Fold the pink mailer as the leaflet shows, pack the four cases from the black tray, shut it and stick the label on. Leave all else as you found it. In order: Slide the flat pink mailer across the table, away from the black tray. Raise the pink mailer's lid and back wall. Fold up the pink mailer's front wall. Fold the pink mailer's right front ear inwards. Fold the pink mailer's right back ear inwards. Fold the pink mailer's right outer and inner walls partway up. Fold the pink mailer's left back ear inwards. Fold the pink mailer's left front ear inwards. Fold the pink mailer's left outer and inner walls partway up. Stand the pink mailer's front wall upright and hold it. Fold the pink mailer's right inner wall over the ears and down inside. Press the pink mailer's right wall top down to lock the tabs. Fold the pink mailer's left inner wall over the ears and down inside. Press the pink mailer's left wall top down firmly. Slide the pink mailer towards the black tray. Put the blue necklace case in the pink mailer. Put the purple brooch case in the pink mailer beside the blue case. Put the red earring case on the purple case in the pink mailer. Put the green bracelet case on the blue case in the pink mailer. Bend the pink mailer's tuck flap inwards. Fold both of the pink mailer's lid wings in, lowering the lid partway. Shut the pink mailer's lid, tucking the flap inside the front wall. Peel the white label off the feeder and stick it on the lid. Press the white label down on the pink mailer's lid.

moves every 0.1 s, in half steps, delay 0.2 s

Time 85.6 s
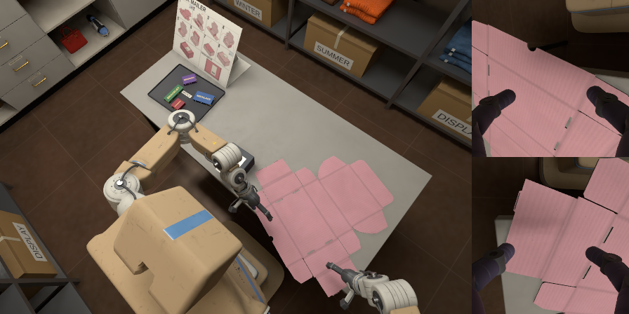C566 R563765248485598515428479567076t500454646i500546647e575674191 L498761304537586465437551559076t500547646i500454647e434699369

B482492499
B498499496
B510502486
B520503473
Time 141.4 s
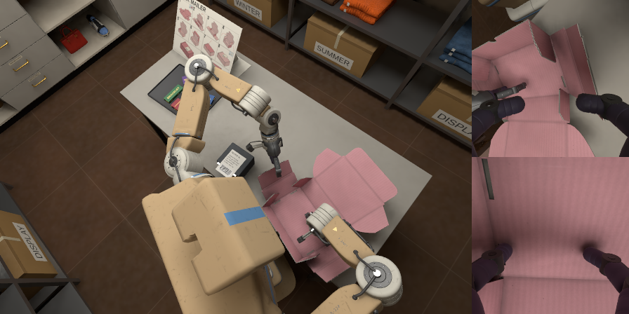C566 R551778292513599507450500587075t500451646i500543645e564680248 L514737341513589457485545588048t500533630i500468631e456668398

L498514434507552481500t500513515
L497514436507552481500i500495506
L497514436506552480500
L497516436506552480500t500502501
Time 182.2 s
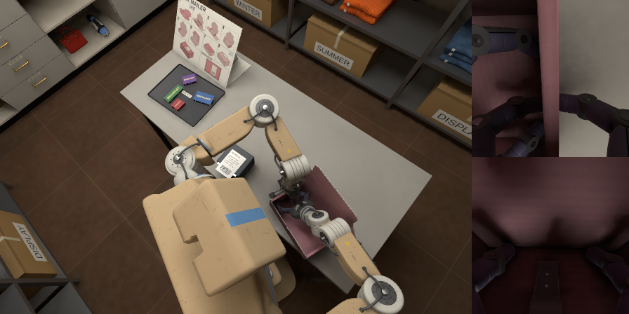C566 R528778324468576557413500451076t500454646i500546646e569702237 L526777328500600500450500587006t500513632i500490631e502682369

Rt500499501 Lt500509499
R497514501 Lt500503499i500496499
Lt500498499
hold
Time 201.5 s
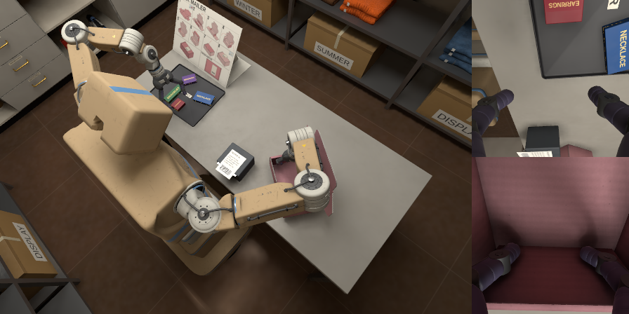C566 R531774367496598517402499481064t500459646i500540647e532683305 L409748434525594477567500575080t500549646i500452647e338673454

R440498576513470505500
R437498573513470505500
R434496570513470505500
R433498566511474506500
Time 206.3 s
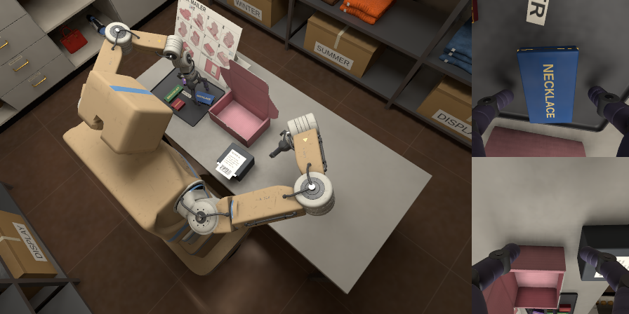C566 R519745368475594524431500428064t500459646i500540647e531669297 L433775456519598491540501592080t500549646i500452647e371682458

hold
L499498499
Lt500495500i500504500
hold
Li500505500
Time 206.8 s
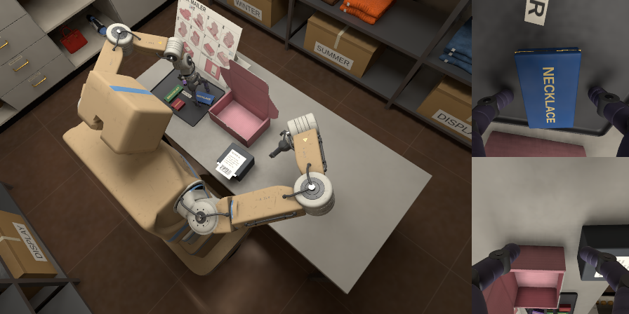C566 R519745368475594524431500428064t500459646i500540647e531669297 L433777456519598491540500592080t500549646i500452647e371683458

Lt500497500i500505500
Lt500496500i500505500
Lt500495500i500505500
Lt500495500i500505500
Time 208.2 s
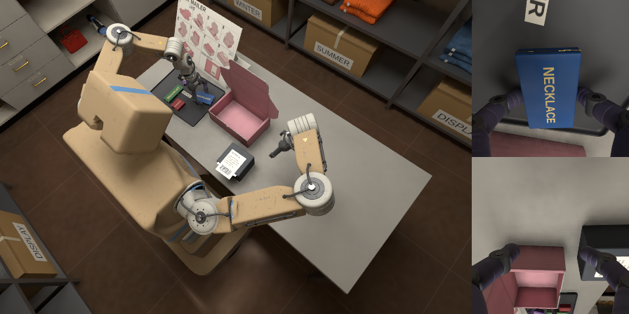C566 R519745368475594524431500428064t500459646i500540647e531669297 L433777456519598491540500592051t500534646i500466646e371683458

L500438497500506500500
L503414494500516500500
L507416490500534500500e517444486
L516434485500546500500e532454484
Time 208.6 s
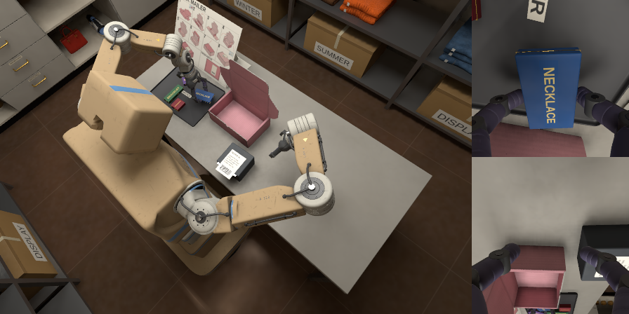C566 R519745368475594524431500428064t500459646i500540647e531669297 L433770456519598491542500591050t500533646i500467646e370680458

L536456468500540500500
L557474449500526500500
L573486437500514500500
L581494426
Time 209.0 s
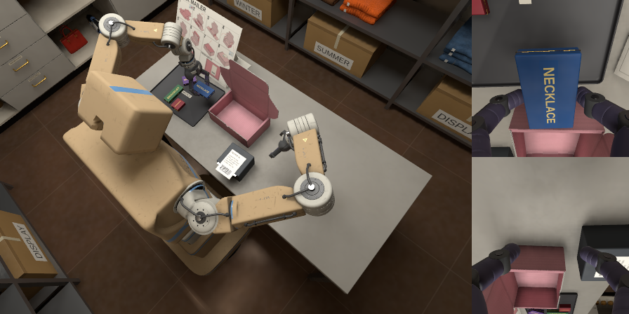C566 R519745368475594524431500428064t500459646i500540647e531669297 L438757452517598486565500576049t500533646i500467646e374670455

L581500426
L581504429
L573524437
L562548449
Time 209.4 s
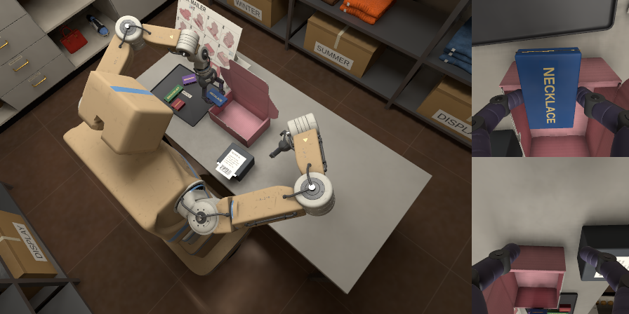C566 R519745368475594524431500428064t500459646i500540647e531669297 L455755438515598485569500572049t500533646i500467646e391670449

L538578470
L514592489
L501572499
L496538501
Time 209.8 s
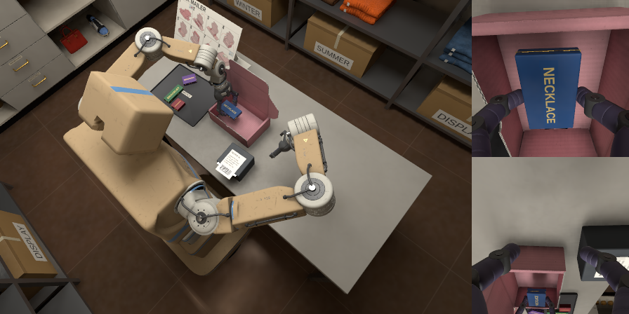C566 R519745367475594524431500428064t500459646i500540647e531669297 L469766427515598485569500572049t500533646i500467646e406678441

L496514501
L496506501
L497502500
hold
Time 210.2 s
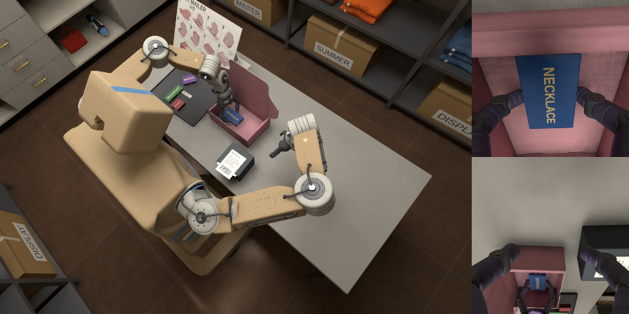C566 R519745368475594524431500428064t500459646i500540647e531669297 L469776427515598485569500572049t500533646i500467646e408685440

hold
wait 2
L494496500
L493496501
hold
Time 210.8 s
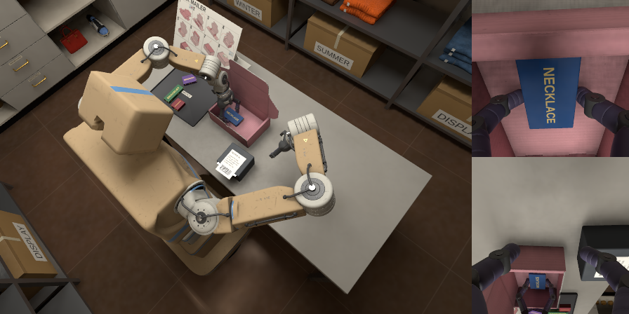C566 R519745368475594524431500428064t500459646i500540647e531669297 L469777427516598485569500572049t500533646i500467646e408685440

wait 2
Lt500492498i500512498
Lt500499500i500501500
L497496500t500502500i500498500
Lt500504500i500496500
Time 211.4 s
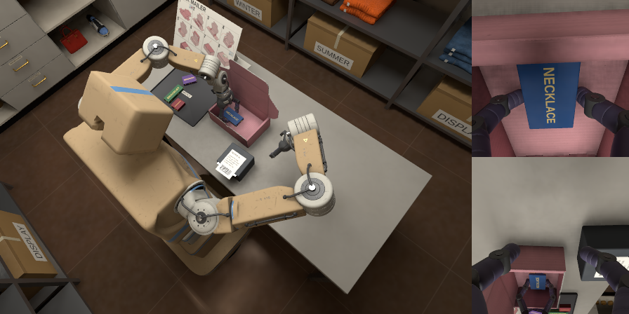C566 R519745368475594524431500428064t500459646i500540647e531669297 L469777427516598485569500572050t500533646i500467646e407685441

Lt500511500i500490500
Lt500513500i500488500
Lt500509500i500491500
Li500496500
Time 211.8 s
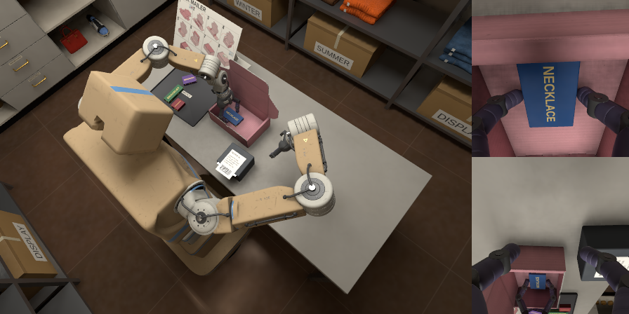C566 R519745368475594524431500428064t500459646i500540647e531669297 L469777427516598485569500572059t500538646i500462646e408685441

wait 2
L496496498
L496494498
L494470500e499476496
L492430500
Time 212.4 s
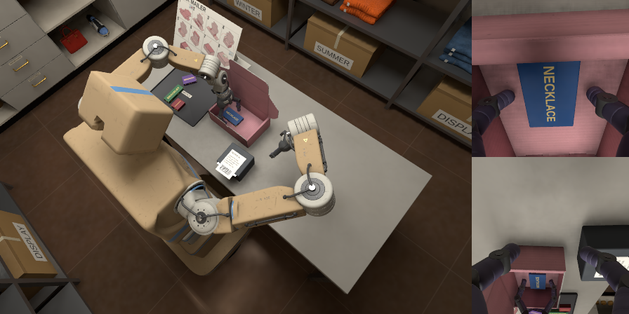C566 R519745368475594524431500428064t500459646i500540647e531669297 L469777427516598485569500572077t500547646i500454647e407685441

L486404502
L477402511
L458420526
L436456546
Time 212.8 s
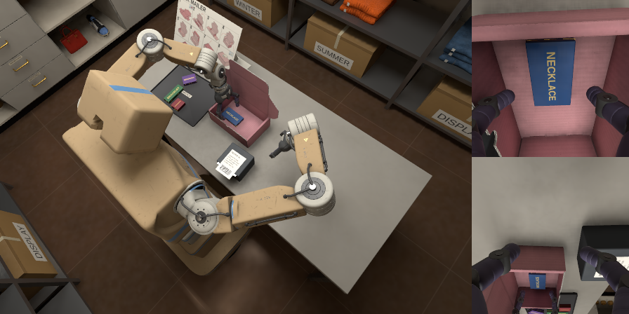C566 R519745368475594524431500428064t500459646i500540647e531668297 L468764427516598486569499572077t500547646i500454647e405676442

L420478561
L415486564
L415488564
L415488564
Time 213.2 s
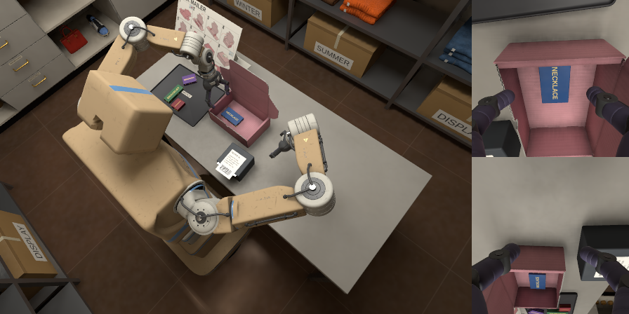C566 R519745368475594524431500428064t500459646i500540647e531668297 L456753437516598486569499572077t500547646i500454647e392669448

L419494566500488503500
L430504566500470503500e439504514
L437512568501454501500e442510511
L439516566500448500500e443516510
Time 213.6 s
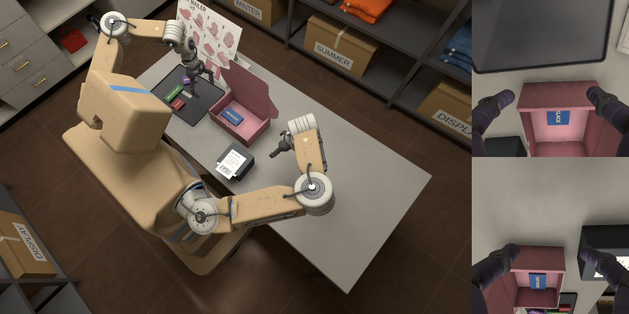C566 R519745368475594524431500428064t500459646i500540647e531668297 L438751451516598486567500574077t500547646i500454647e374668454

L439516566500446500500
L443516565501448501500
L443516565501448501500
L442516566501446501500
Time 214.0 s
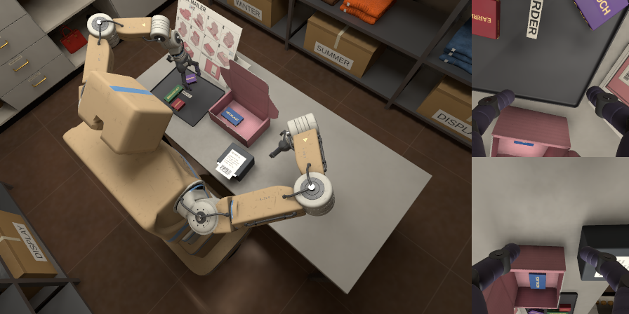C566 R519745368475594524431500428064t500459646i500540647e531669297 L425755466520598492535500594077t500547646i500454647e360671457

L443516565500446500500
L442518566501446501500
L455512551501458501500
L480504522503480500500
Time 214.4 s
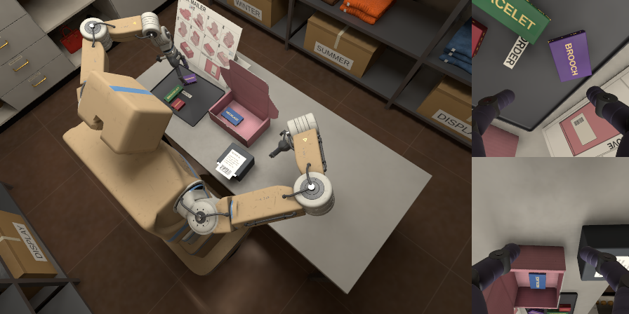C566 R519745368475594524431500428064t500459646i500540647e531669297 L413759481521598500497501600077t500547646i500454647e351675457

hold
hold
L500496497
hold
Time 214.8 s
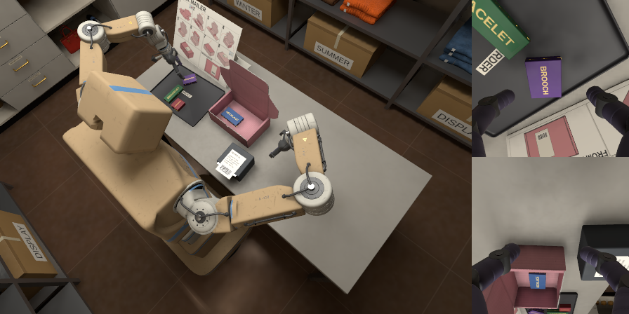C566 R519745368475594524431500428064t500459646i500540647e531669297 L407761488521598505477500597077t500547646i500454647e348678457

L500496497
L502496496
hold
hold
hold
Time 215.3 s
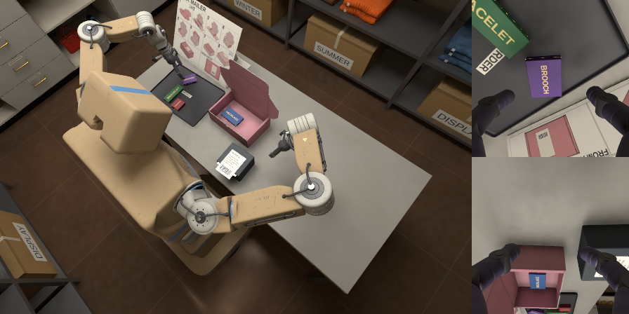C566 R519745368475594524431500428064t500459646i500540647e531669297 L407761488520598505477500597077t500547646i500454647e348677457

L511522495500498500500
L524548494500496500500
L526560495500496500500
L520556498
L511542497
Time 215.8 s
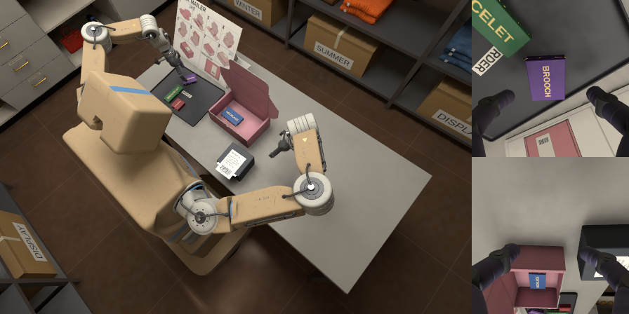C566 R519745368475594524431500428064t500459646i500540647e531669297 L410767487520598505476500597077t500547646i500454647e351680458

L506524497e517508503
L501510499500498500500
hold
hold
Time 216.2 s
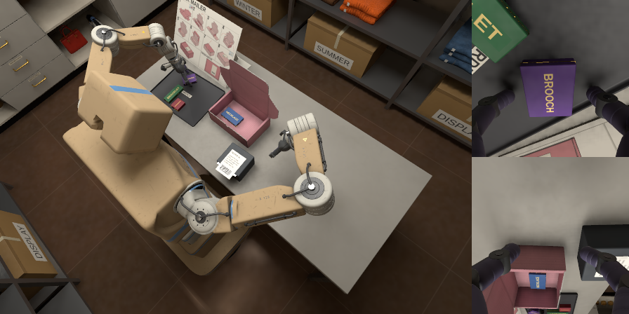C566 R519745368475594524431500428064t500459646i500540647e531669297 L413776487520598505475500597077t500547646i500454647e356684459

hold
Lt500494500i500505500
hold
Li500505500
Lt500495500i500505500
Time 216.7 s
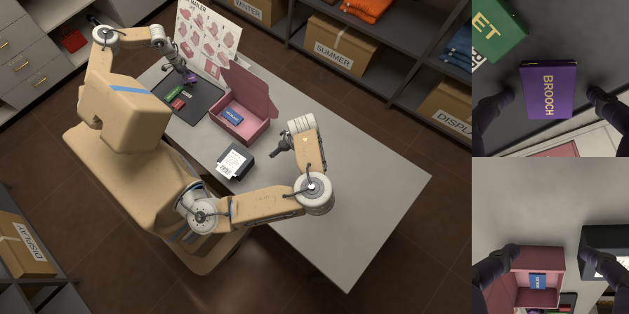C566 R519745368475594524431500428064t500459646i500540647e531669297 L413777487520598505474500597075t500546646i500454647e356684459

Lt500495500i500505500
Lt500495500i500505500
Lt500495500i500505500
Lt500495500i500505500
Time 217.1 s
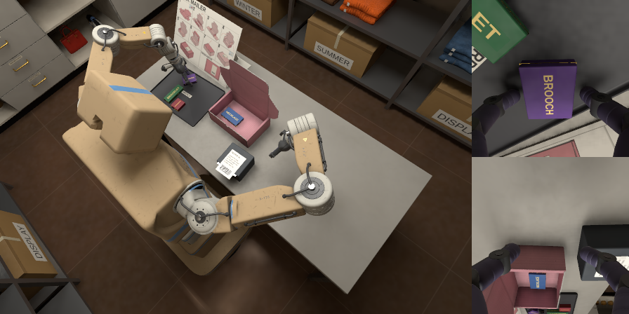C566 R519745368475594524431500428064t500459646i500540647e531669297 L413777487520598505474500597062t500539646i500460647e356684459

Lt500495500i500505500
Lt500495500i500505500
Lt500499500i500501500
Lt500495499i500509498
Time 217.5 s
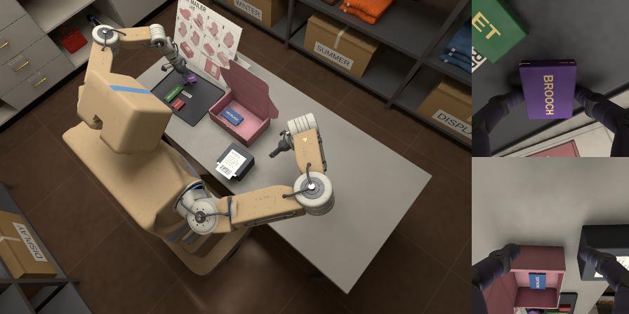C566 R519745368475594524431500428064t500459646i500540647e531669297 L413777487520598505474500597050t500533646i500466647e356684459

Lt500489498i500518496
Lt500484496i500524493
L497494497i500522494
L497484497t500483496i500524494
L500470497
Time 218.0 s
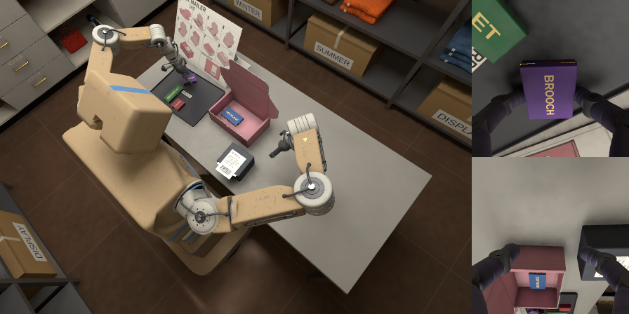C566 R519745368475594524431500428064t500459646i500540647e531669297 L413777487520598505474500597046t500531646i500468646e356684459

L505444490500506500500
L510424482500514500500
L521438464500528500500
L534462449500544500500
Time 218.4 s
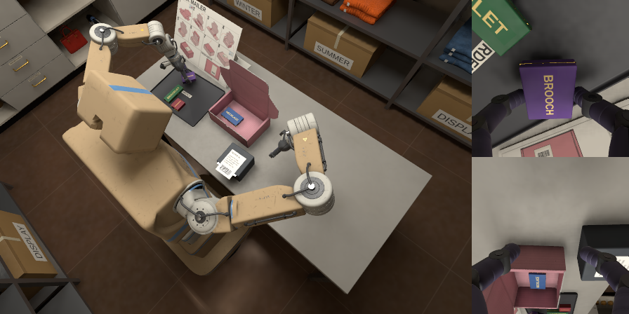C566 R519745368475594524431500428064t500459646i500540647e531669297 L414771487520598505476500597046t500530646i500468646e355681458

L540478440500552500500
L541480439500556500500
L540480437500554500500
L540480437500552500500e545478493
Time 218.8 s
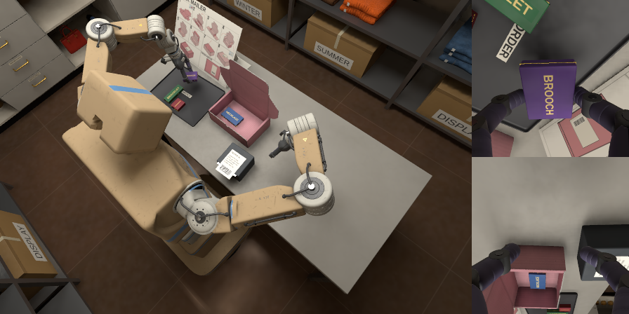C566 R519745368475594524431500428064t500459646i500540647e531669297 L420762477521598500505499600046t500530646i500468646e357676458

L540480437497554500500
L541480439497552500500
L544480439499550499500
L549484435500544500500
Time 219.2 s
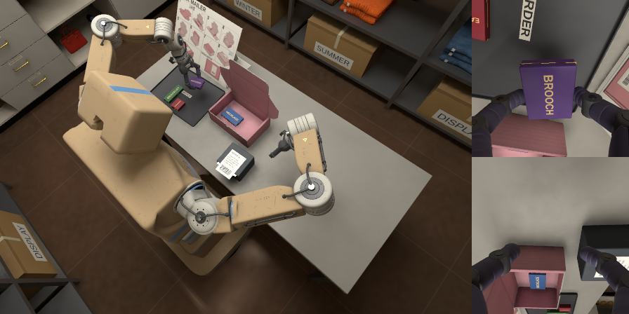C566 R519745368475594524431500428064t500459646i500540647e531669297 L429758464519598491544500590046t500530646i500468646e365672456

L558490434500526500500
L573494429
L574498430
L576498429
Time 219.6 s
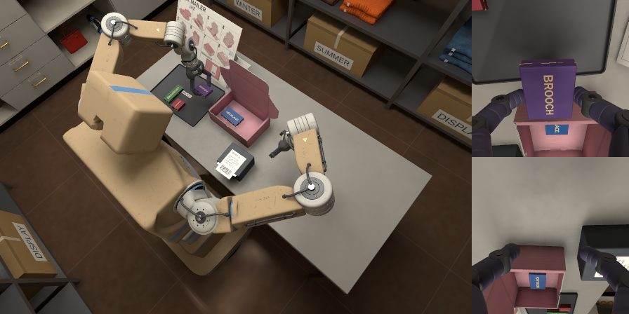C566 R519745368475594524431500428064t500459646i500540647e531669297 L440755450515598486569500572046t500530646i500468646e378669454

L577498430
L574498430e581504454
L574498430e578504448
L576498429e578506440
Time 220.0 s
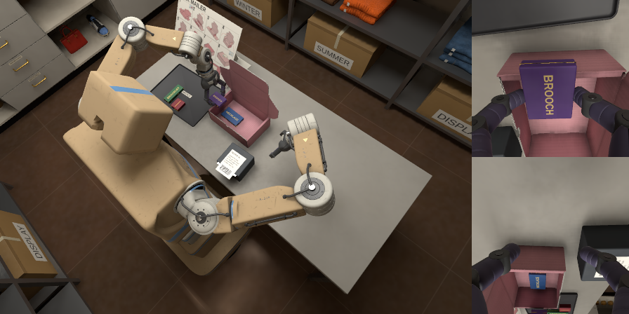C566 R519745368475594524431500428064t500459646i500540647e531669297 L457755435515598486569500572046t500530646i500468646e394670447

L574498430
L573502434
L564526445
L551554458
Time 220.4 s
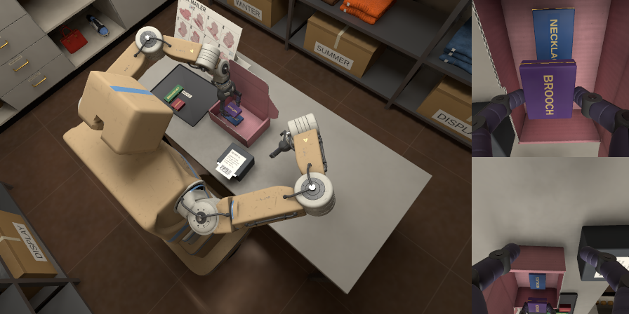C566 R519745368475594524431500428064t500459646i500540647e531669297 L474755420514598485569501572046t500530646i500468646e411671434

L528578477
L512590492
L500564500
L497536500
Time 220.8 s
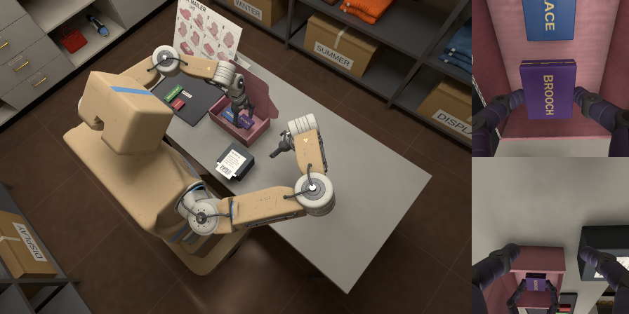C566 R519745367475594524431500428064t500459646i500540647e531669297 L486766410514598485569501572046t500530646i500468646e422680422

L496514501
L496506501
hold
hold
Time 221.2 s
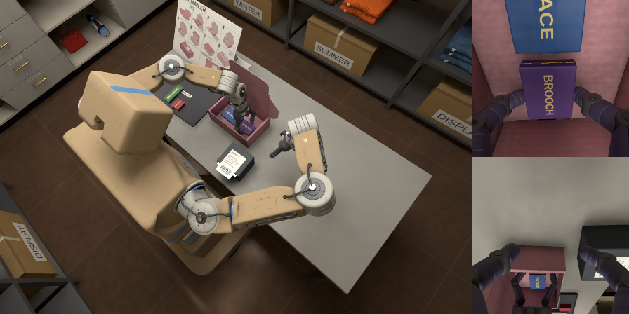C566 R519745368475594524431500428064t500459646i500540647e531669297 L487776410515598485569500572046t500530646i500468646e424687420

hold
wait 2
L494496500
L493496501
L493498501
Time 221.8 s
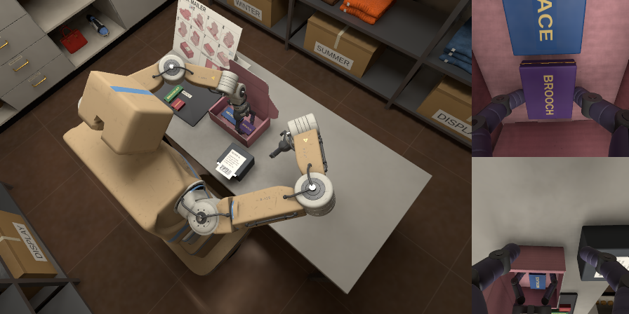C566 R519745368475594524431500428064t500459646i500540647e531669297 L487777410515598485569500572046t500530646i500468646e424687420

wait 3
Lt500491498i500514497
L496496498t500499500i500501500
Lt500502500i500498500
L494494500t500504500i500496500
L494496500t500510500i500492500
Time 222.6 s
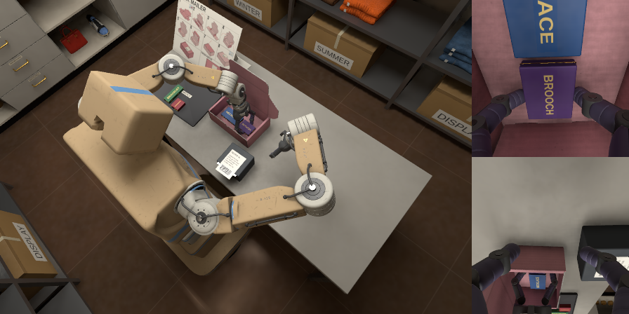C566 R519745368475594524431500428064t500459646i500540647e531669297 L486777411515598485569500572047t500531646i500467647e423687421

Lt500515500i500487500
Lt500511500i500491500
hold
hold
